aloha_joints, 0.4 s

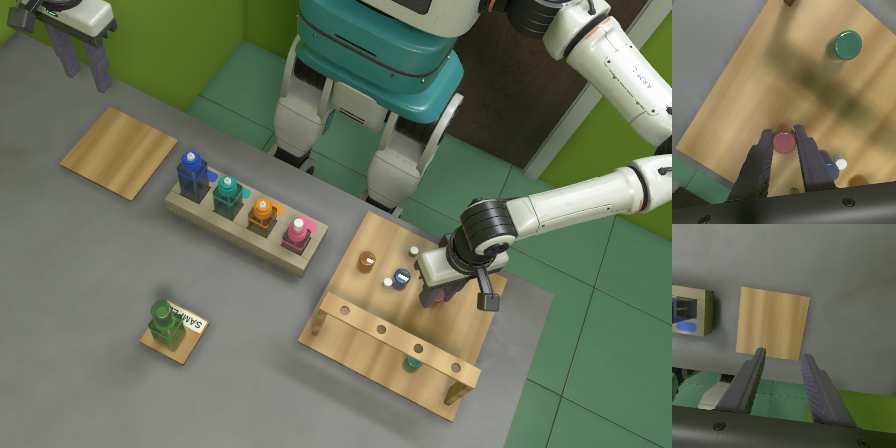R joints 91 64 -80 106 -86 101 -140, 433 -324 188, 0 0 -100, 6 -100 0, 47. L joints 81 70 -97 115 -100 77 -86, 390 327 31, 0 0 -100, 74 -67 0, 28. Torso joints 379. Base. Camera 869 256 1008, -46 -13 -88, -49 86 13
[1.407, 1.218, -1.696, 2.006, -1.745, 1.340, -1.495, 0.22, 1.588, 1.114, -1.390, 1.858, -1.506, 1.758, -2.451, 0.37, 0.379, 0.000, 0.000, 0.000]

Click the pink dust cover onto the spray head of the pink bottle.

[1.426, 1.223, -1.681, 2.018, -1.727, 1.367, -1.493, 0.14, 1.588, 1.114, -1.390, 1.859, -1.506, 1.758, -2.452, 0.37, 0.379, 0.000, 0.000, 0.000]
